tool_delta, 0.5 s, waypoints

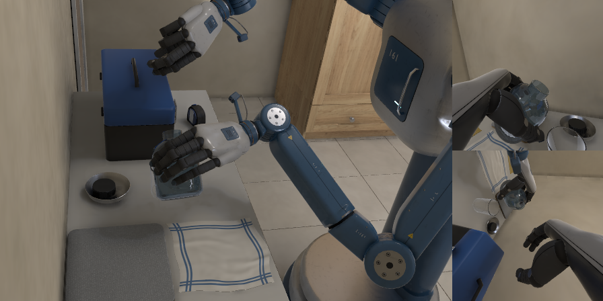R -119 552 1189, -83 55 2, -2 1 -100, 62, tips 22 25 176, 33 108 178, 9 108 178, -14 57 94, -30 56 85. L -60 707 934, -73 67 -14, 41 59 70, 103, tips 21 2 178, 29 -120 178, 6 -124 178, -18 -126 173, -39 -121 155. Camera 864, 6 57 82, 99 -11 0

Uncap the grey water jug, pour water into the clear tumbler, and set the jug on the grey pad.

R498497498501499500500t500500500i500500500m500500500r500500500l500500499 L490506510506487514485t498462502i499524498m500513499r501507500l501506501
